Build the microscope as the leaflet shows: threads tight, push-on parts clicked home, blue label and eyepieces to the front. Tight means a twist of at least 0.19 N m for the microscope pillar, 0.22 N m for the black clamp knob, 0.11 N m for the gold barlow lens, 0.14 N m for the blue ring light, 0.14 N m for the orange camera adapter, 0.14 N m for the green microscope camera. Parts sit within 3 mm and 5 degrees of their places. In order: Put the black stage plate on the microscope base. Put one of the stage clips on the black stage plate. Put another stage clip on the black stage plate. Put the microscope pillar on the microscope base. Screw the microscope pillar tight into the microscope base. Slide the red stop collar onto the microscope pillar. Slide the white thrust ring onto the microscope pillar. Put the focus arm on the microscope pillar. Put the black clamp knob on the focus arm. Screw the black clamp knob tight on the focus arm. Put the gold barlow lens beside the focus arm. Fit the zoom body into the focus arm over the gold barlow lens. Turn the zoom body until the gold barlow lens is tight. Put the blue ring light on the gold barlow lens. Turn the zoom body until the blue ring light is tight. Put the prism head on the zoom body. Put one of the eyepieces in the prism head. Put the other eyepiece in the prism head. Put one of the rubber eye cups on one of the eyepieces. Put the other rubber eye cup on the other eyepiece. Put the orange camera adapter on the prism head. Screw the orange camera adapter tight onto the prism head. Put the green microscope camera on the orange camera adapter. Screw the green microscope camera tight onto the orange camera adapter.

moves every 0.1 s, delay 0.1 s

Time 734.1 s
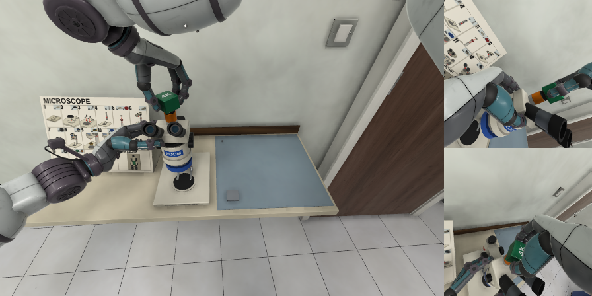C543 R460567367500600500571500570046t521524653i533589655m509591654e549490323 L449591360598500521521487403074t518480656i533389657m509382654e335581232 E497543

Rt500499500
Rt500498500i500502500m500502500
Rt500494500i500507500m500507500
Rt501491500i500511499m500510499
Rt501489501i500512500m500511500
Rt501490500i500510500m500509500
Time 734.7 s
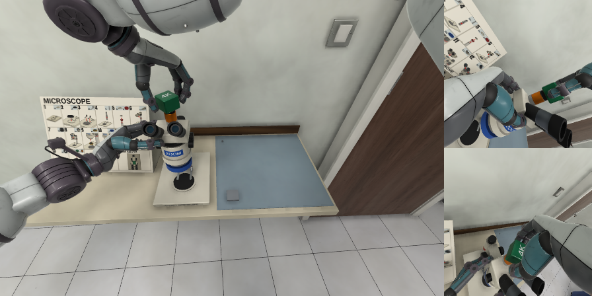C543 R460567367500600500571500570063t521516653i533599655m509600654e549490323 L449591360598500521521487403074t518480656i533389657m509382654e335581232 E497543

Rt500495500
hold
hold
R500500501500499500500
R500500501500493500500
R500500500500486500500e514496498
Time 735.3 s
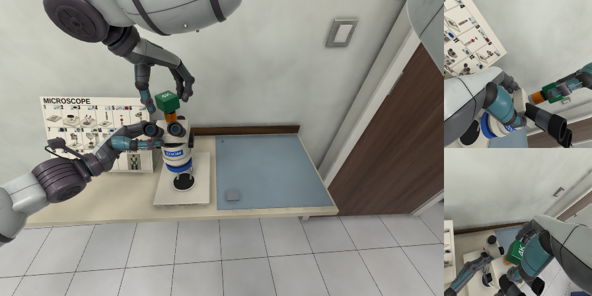C543 R460567367500600500571500570077t521509653i533607655m509607654e550490323 L449591360598500521521487403074t518480656i533389657m509382654e335581232 E497543

R501500500500472500500
R501500501500458500500e544501498
R502500501500452501500
R501500501500450501500e556512497
R501501501500450501500
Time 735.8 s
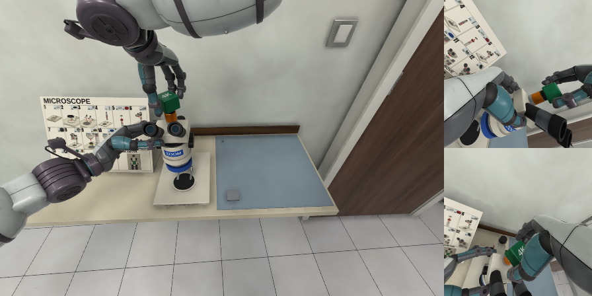C543 R460567367501600500520500598077t521509653i533607655m509607654e566490323 L449591360598500521521487403074t518480656i533389657m509382654e335581232 E497543

R500501500499452501500e549523498
R501501501499455501500e540517496
R501500501499459502500e531515496
R500500501499462502500
R500501501499464502500
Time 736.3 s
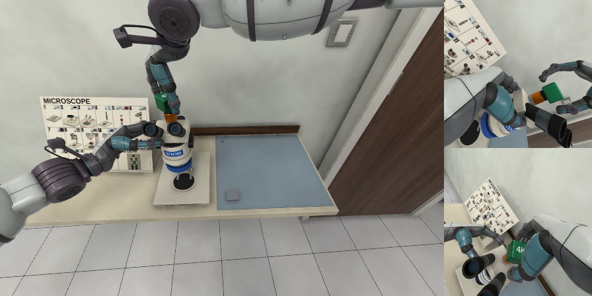C543 R460567367502600500439501579077t521509653i533607655m509607654e588498321 L449591360598500521521487403074t518480656i533389657m509382654e335581232 E497543

R500501501499465501500e512531506
R501501501499466501500
R500501501499465501500
R500502501498464500500e490536512
R499501501498463500500
